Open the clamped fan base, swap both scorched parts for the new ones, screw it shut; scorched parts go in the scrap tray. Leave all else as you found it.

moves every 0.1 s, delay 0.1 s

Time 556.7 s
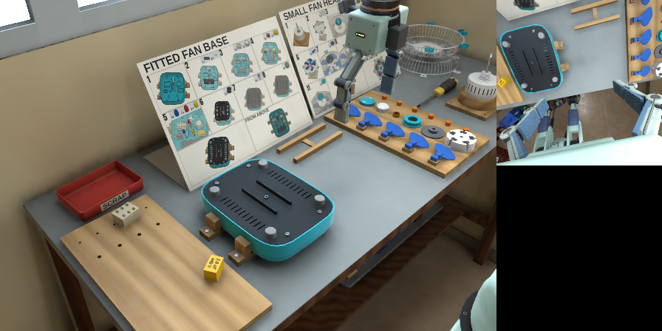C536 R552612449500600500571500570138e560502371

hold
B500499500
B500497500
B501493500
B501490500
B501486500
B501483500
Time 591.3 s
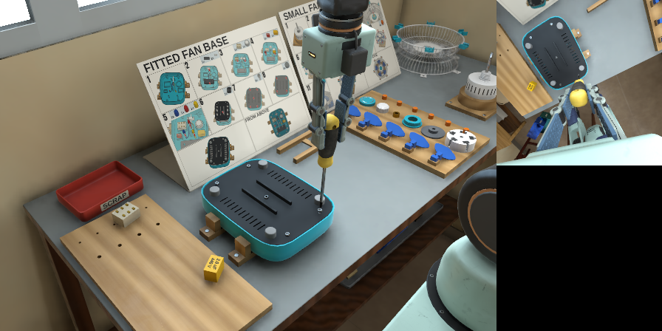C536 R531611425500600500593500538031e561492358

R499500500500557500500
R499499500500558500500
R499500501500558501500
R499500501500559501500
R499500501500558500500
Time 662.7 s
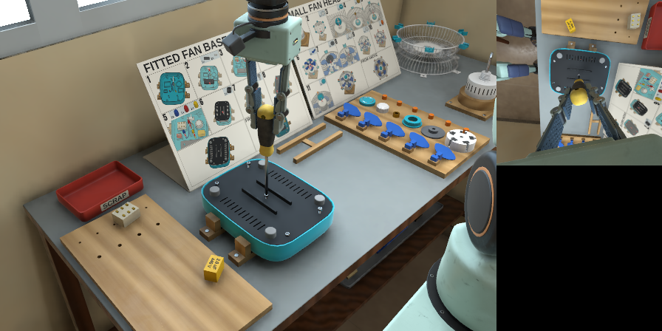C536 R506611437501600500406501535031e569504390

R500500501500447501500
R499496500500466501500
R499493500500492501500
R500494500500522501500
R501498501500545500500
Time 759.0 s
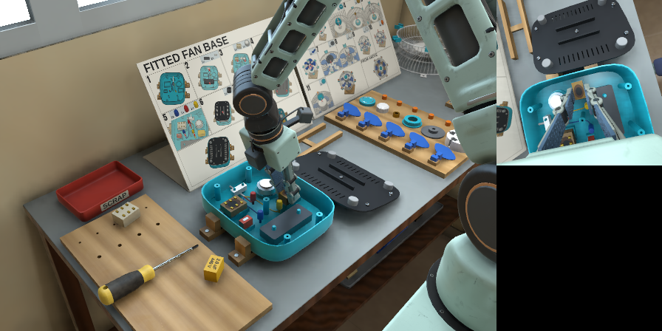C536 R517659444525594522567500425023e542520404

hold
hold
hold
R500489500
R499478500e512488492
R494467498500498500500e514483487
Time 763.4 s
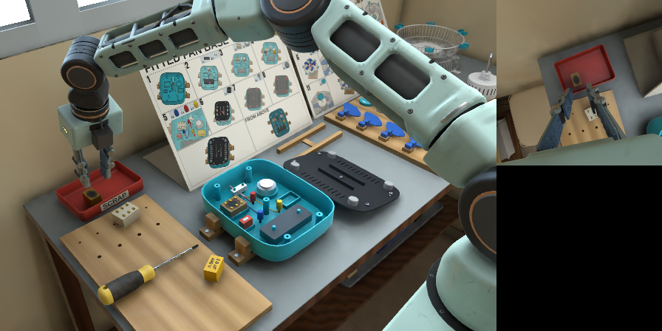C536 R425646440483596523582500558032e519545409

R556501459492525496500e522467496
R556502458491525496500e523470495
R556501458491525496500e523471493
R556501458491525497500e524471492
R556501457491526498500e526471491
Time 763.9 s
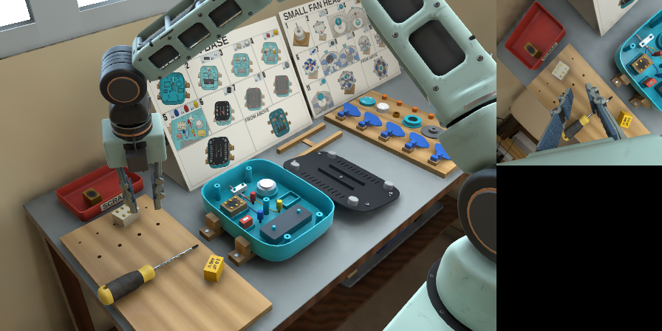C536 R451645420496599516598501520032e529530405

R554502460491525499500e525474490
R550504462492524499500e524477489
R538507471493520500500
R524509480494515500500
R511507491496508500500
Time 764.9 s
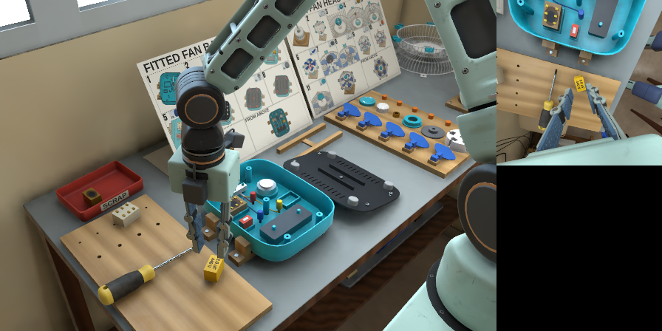C536 R480649397500600500595500469032e542516399

R501512500
R502524501
R502527500
R501522500e489512508
R500514500
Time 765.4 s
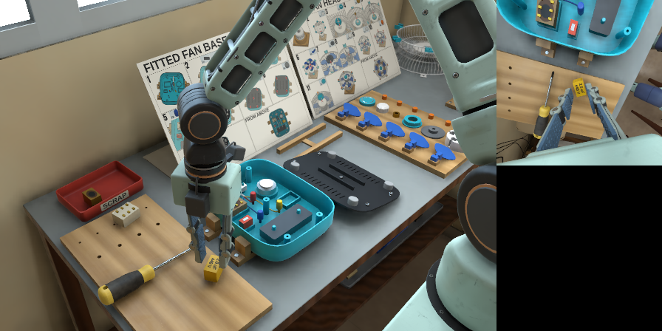C536 R481658397500600500595500469032e537521402

R500507501
R500501500
hold
R500500500500500500482
R500500500
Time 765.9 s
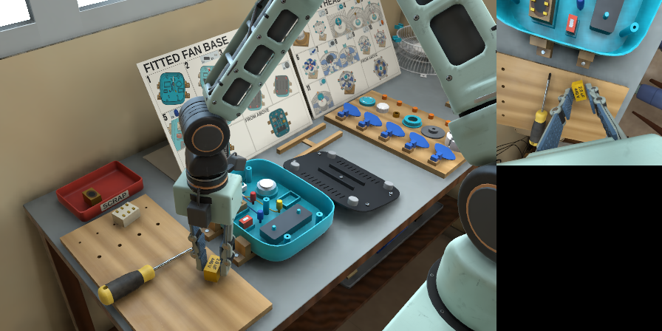C536 R481660397500600500595500469032e536522403

hold
hold
hold
hold
hold
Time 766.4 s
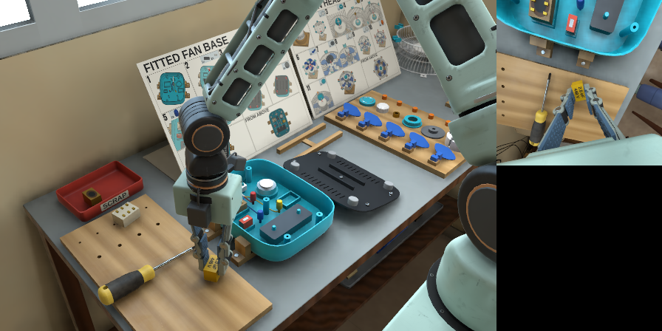C536 R481660397500600500595500469023e536522403

hold
R500488500
R500474501500499500500
R504462505500493500500
R508459510500484500500e533483496
R515472519500471500500e536494506
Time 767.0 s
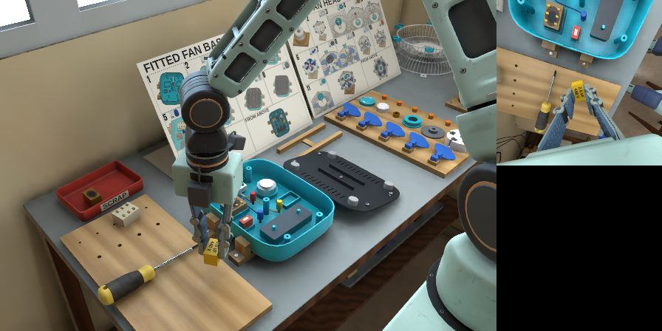C536 R482648399499600500597501477023e542517400

R520489528501460500500e535506516
R522499532501454500500e534512521
R523500532501452500500e535514521
R523500531501452500500e535516520
R523501531501453500500e535518518
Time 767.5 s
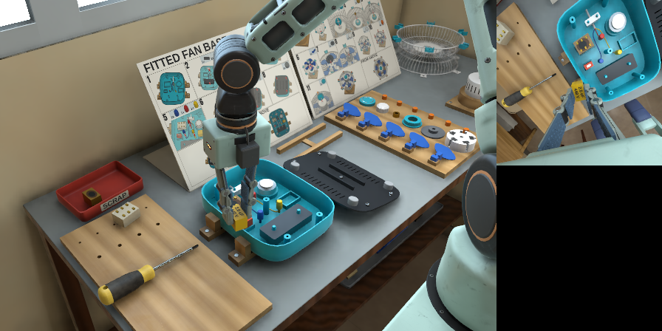C536 R493643413498600500586501552023e562518407

R523501531500453500500e535520516
R523500532500453500500e535521514
R523500531501454500500e533521512
R523500531501452500500e531523511
R523500530500453500500e528523509
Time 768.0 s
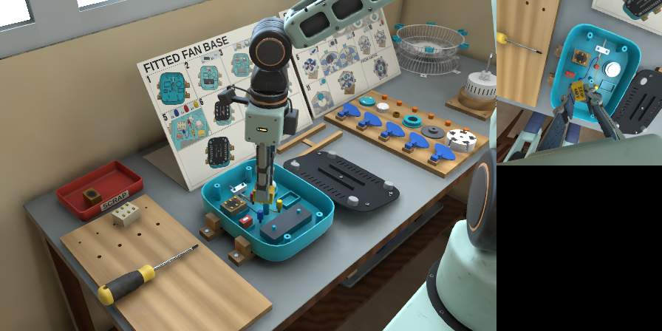C536 R506643430498600498515502599023e581530416

R523501531500453500500e525523508
R522504530500453500500e522524508
R520508527500458499500e516523508
R513515518500472499500e508519507
R506520508501487500500e502514506
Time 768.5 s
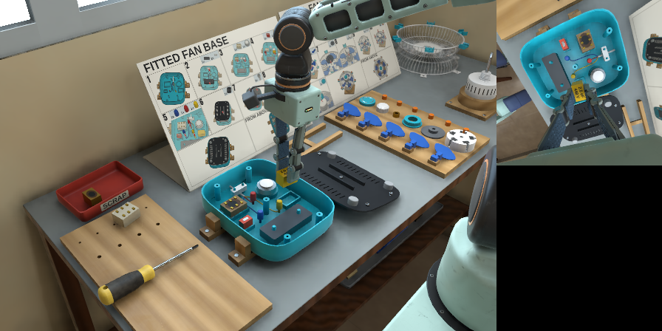C536 R517646445500600495438504579023e594543420

R501514501
R500505499
R500501499500500500500
hold
hold
hold
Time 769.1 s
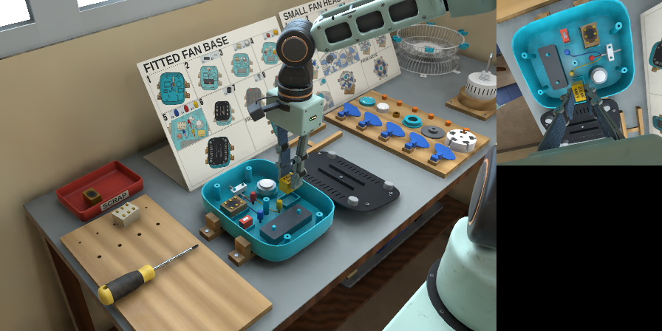C536 R518651446500600496434503575023e595547422

R500504501497500500500
R500510501494500500500
R500512501493499500500
R500511500494499500500
R500510500
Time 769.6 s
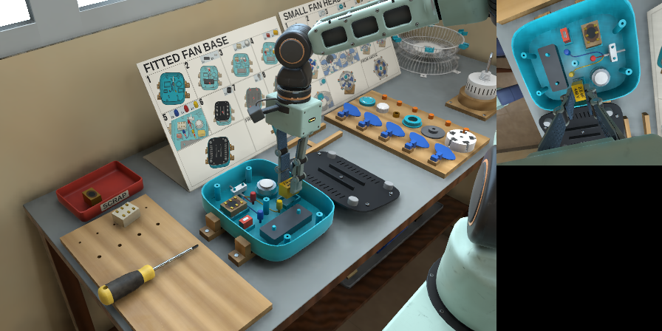C536 R518654446499599488433509574023e594551424

R500508501
R500504503
R501502504
R500502501502500500500
R501503499505500500500
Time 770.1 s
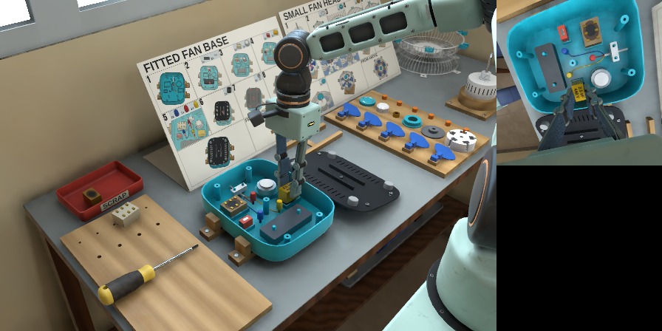C536 R518658447499599486433510573023e593554425

R500505498510500500500
R500507496511500499500e499489496
R500504497507500499500
hold
hold
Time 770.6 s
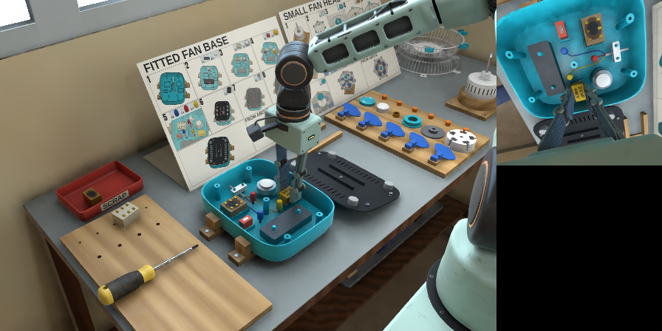C536 R518660445500600500433500574023e593549424

R500502500500500500510
R500502500500500500509
hold
hold
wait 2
R500491499
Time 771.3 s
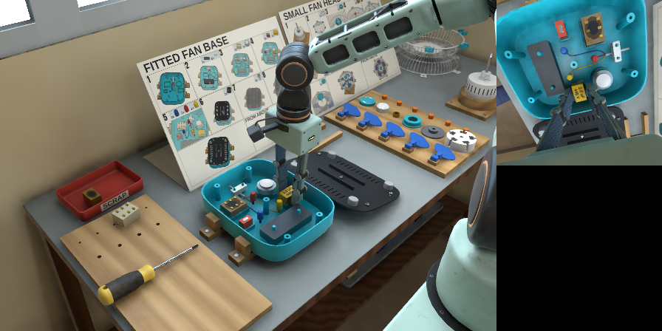C536 R518660445500600500433500574032e593550424

R499480499
R495470499499500502500
R487466497496500504506e505491495
R471476492492500508500e500509504
R454490488488500512509
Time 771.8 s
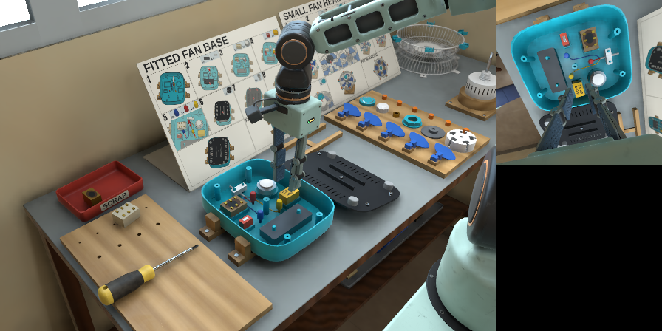C536 R516648444497600498433500574032e595545421

R449500487487500514500
R456504489489500512500
R469507491493500508500
R480509495496500505500
R491506497
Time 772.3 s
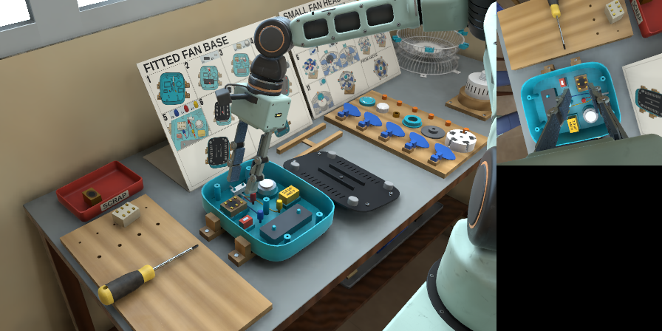C536 R493647439478595479433501574041e589557427

hold
R500500500
hold
hold
hold
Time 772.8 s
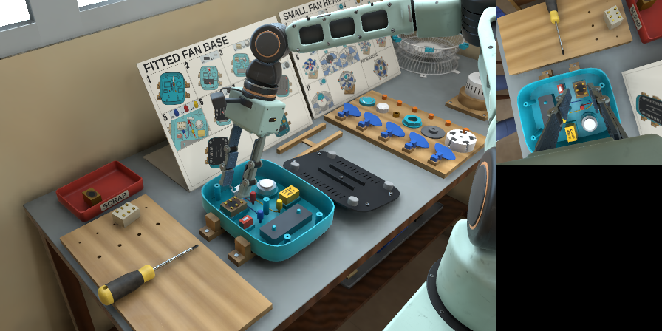C536 R491649438475594478433500574041e588559428

R500511500e500509502
R499521501e498515504
R499524501
R499519501
R500512500
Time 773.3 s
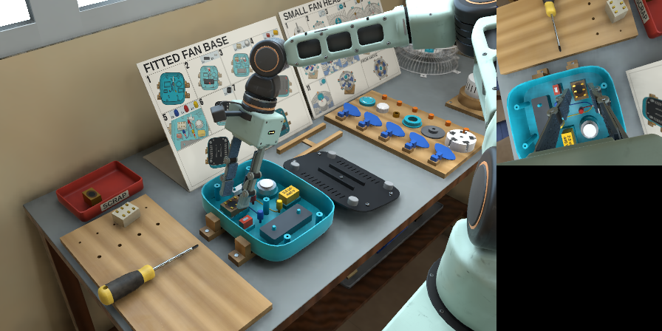C536 R490657439476594477433500574041e587564429

R501506500
hold
hold
R499500500500500500483
hold
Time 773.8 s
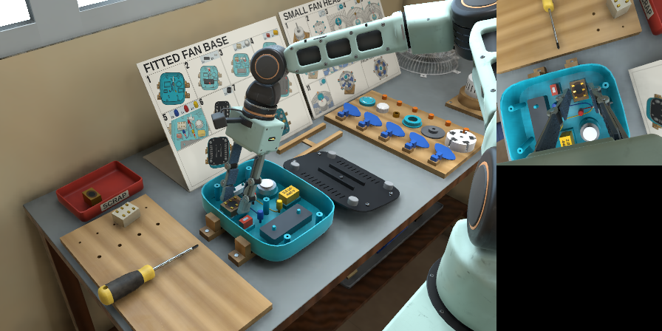C536 R490659439475594478433500574039e587565430

R500500500
hold
hold
hold
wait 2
R500490500
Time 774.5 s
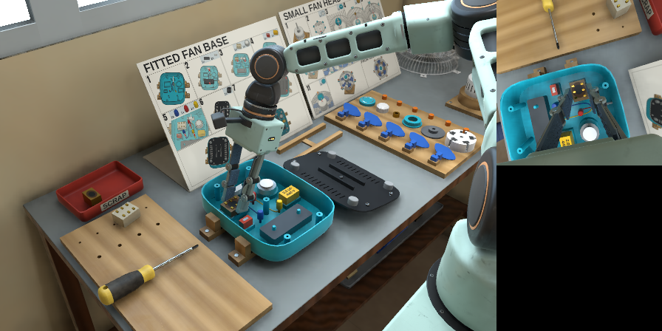C536 R490659439476594478433500574033e587565430

R499479500
R497467499500502500500e502484496
R491462499500506500500e498482496
R469473497500518500500
R447490494499530500500
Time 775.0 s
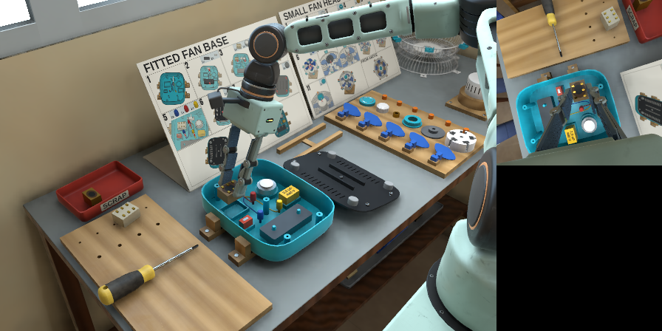C536 R488647439474594479436500577033e588559428

R435500495499536500500
R435501499500538501500e444478494
R437501508501539501500e441483491
R438503516501540501500e437490488
R442506527501540501500e437499486
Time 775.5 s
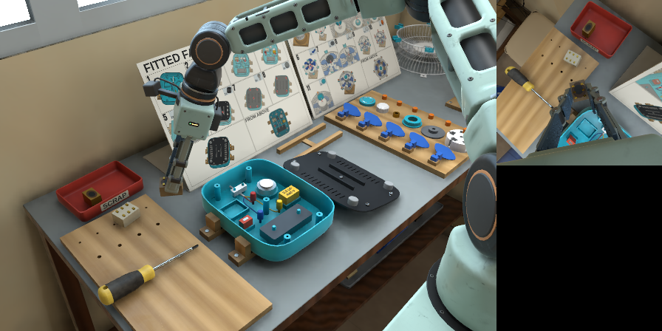C536 R457645439468595498496501600033e560548426

R446507535501539501500
R448508540501538501500
R454511540501535501500
R471521527502524501500
R486530514502512501500e477528494
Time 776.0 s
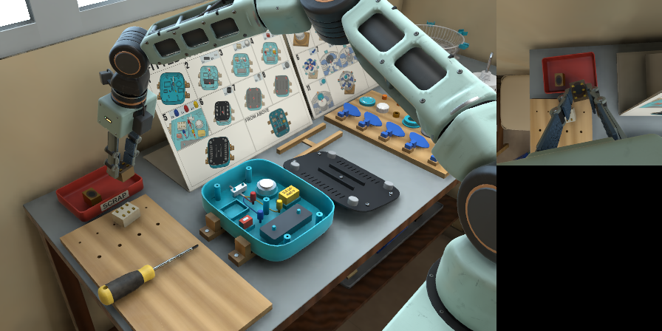C536 R428649457474595519562501579033e525555417

R495530506
R500524503
R501514501
R501506500
R501503500
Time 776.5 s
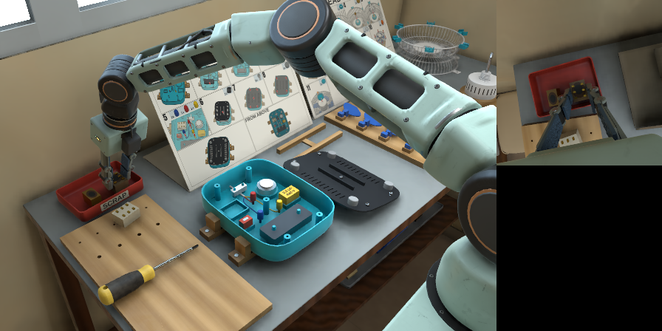C536 R424661460476594523569500572033e519565416

hold
hold
hold
R500500500500501500510
R500500500500501500509
hold
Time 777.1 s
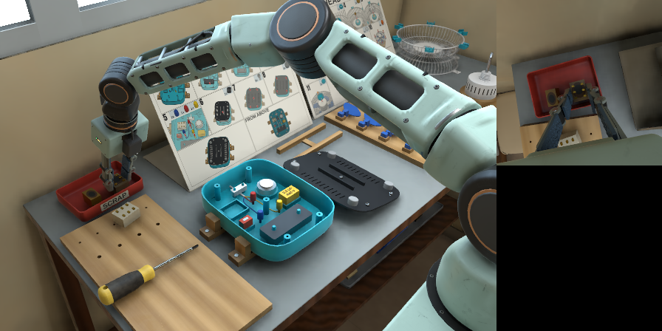C536 R424662460476594523570500572033e519565416

hold
hold
hold
R500488500
R500475499500501500500
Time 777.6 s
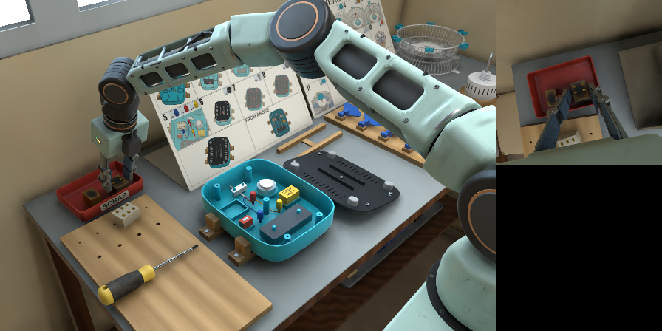C536 R424662460476594523570500571042e519565416

R503462494498510498500
R506461487495521496500
R507474480492535496500e484487483
R510492474490546495500e479501482
R511500470488551496500e479506485
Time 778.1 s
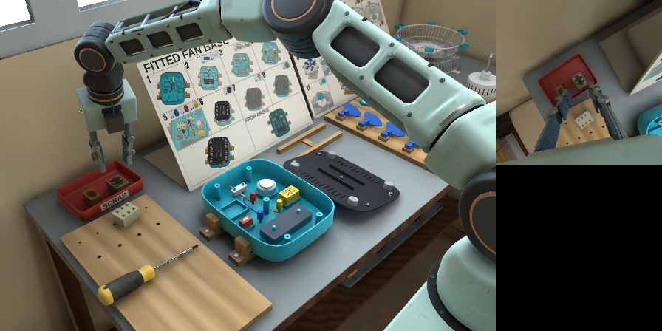C536 R428646452492598521595501530042e513556409

R511501470488550498500e487505490
R512501471488549501500
R511503472489545502500
R509506477492534502500
R506510482495523502500
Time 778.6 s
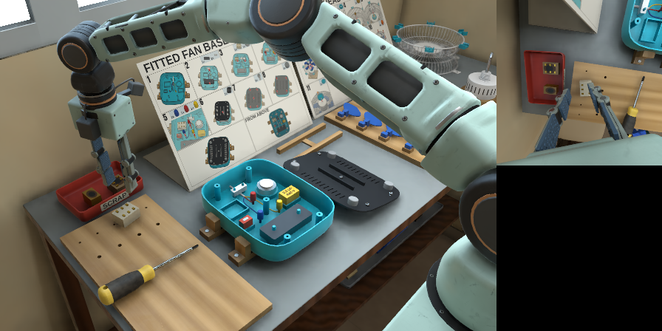C536 R433647437501600503586500449042e512554408

R504508490497512502500
hold
hold
hold
hold
R499511499
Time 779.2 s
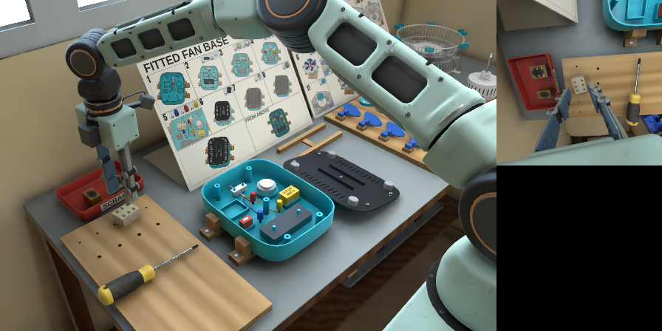C536 R434649435500600500580500440042e514553409

R499523499
R499527499e496516503
R500522500e496515504
R500514500
R500506500
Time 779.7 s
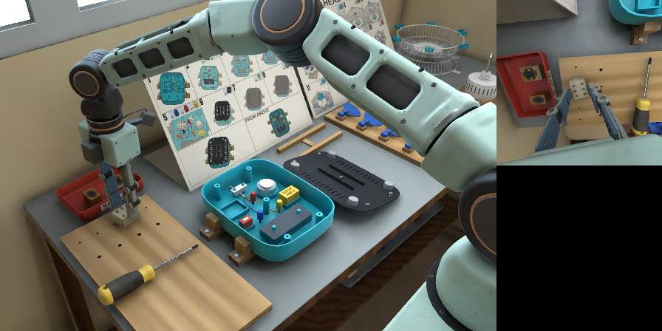C536 R434660434500600500580500440042e512559410

hold
hold
hold
R500500500500500500482
hold
hold
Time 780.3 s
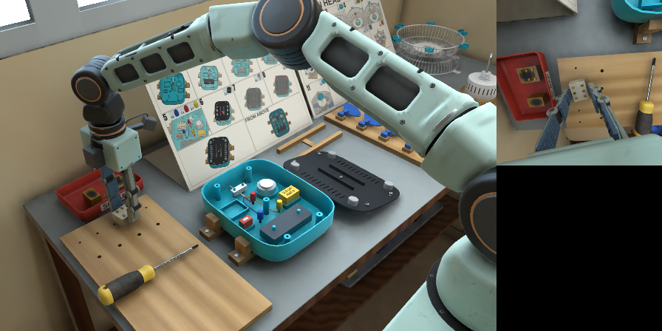C536 R434660434500600500580500440040e512559410

hold
hold
hold
hold
hold
R500489500
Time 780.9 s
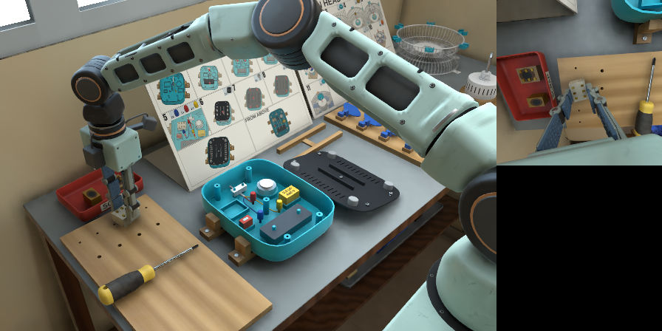C536 R434660434500600500580500440033e512559410

R501475500
R507462500
R516458501499502499500
R535471503499504499500e532468509
R552487504498505500500
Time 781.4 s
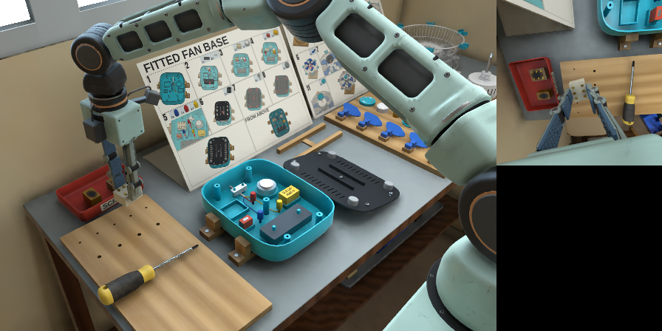C536 R438645435500600500579500439033e517549409

R561498505498506500500
R561500505498506499500
R562501504498506499500e546476505
R562501505498507499500e546479503
R557504505498506499500
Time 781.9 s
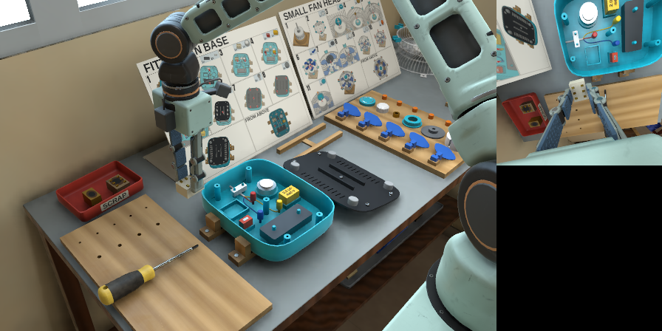C536 R471643437499600498572499430033e542532414

R549510504498505499500
R531517502
R513520501
R502515500
hold
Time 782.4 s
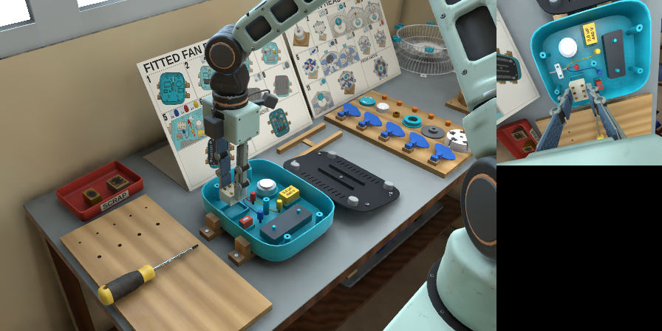C536 R489650437500600496567497426033e555528414

hold
hold
hold
R500504501497501500500
R500508502494501500500
R500510503493500501500
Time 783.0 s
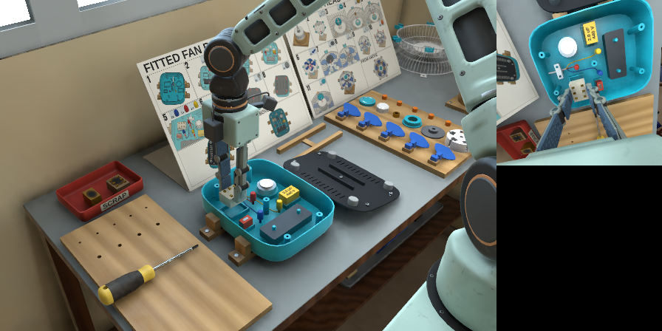C536 R489651438500600495567496426033e555529415

R501508502494500501500
R501507501e503512508
R500507501
R500505502
R500502503
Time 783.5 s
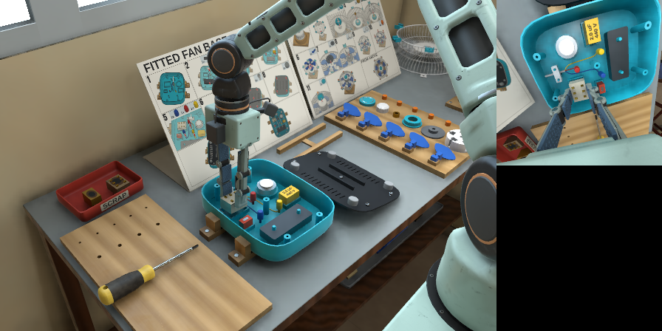C536 R489656439499599486567490426033e556536420

R500502502502500500500
R500503499505500500500
R499506497510500499500
R499508496511500499500
R499505497507500500500
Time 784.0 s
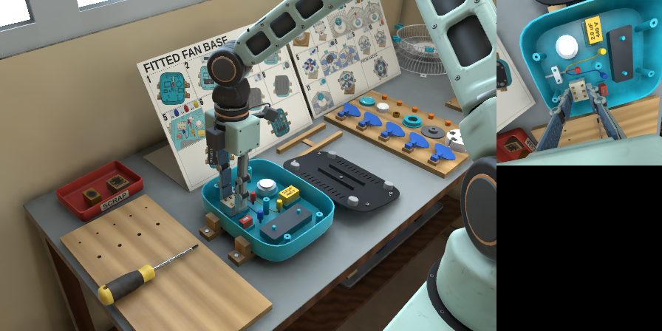C536 R489658438500600494567496426033e554534418

R500501499
hold
hold
R500500500500500499510
R500500500500500499509
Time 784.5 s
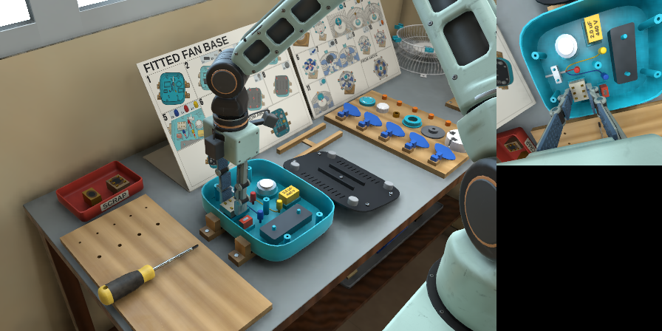C536 R489659438500600500567500425033e551531416

R500500500500500500500
hold
R500500500
hold
hold
R500488500
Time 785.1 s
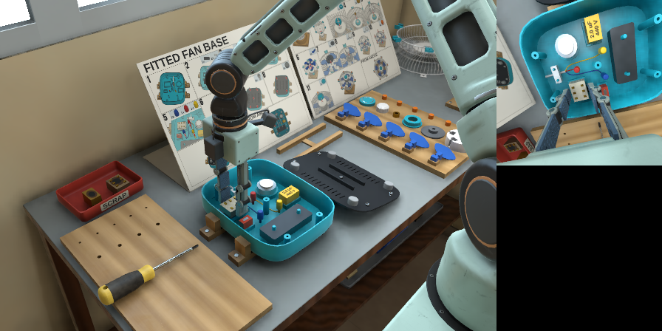C536 R489659438500600500567500426042e551531416

R503476501500498500503e512488494
R515469506501490501500e526483493
R530470514502480502505e539482493
R545481522502469504500e553489497
R556493527502460505503e565501501
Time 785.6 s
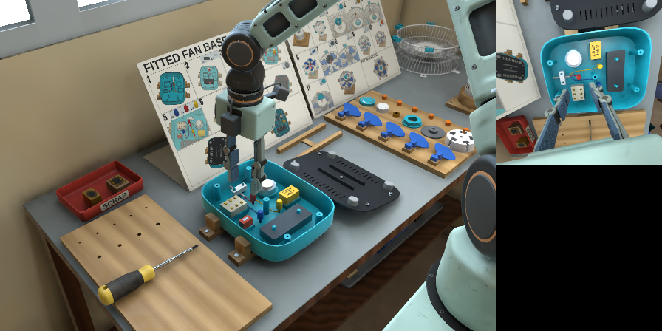C536 R497646441497600502581503441047e561524412

R562500529502456506500e572512503
R562501529502456506503e574521502
R561501528501456506500e571530500
R561501528499457505503e564538499
R560505527498457505500e552543501
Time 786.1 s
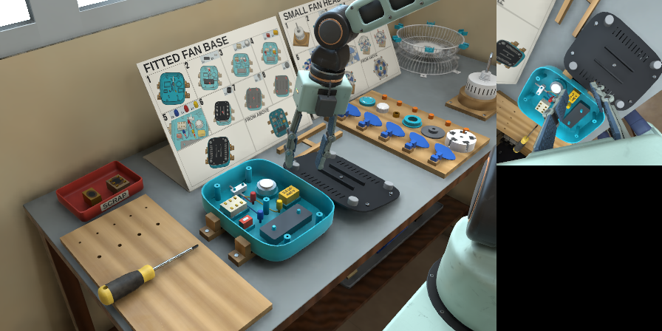C536 R530646456485599497597515517055e598531412

R553510524498460505500e537542503
R537516517498471503500e520534505
R521518509499482501500e507525507
R508512504500491500500
R502504501500497499500
